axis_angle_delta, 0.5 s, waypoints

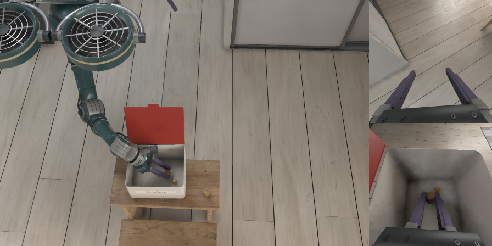R 355 -579 540, 61 -4 -79, -7 -100 0, 23. L 341 330 483, 46 -28 -84, -44 -89 5, 80. Camera 505 -1134 1906, -6 49 -87, 100 6 -4

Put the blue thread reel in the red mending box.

right position: 0.0 0.0 -0.5; rotation: 0.03 0.99 -0.14 0.1; gripper: 3.8
left position: 0.0 0.0 0.0
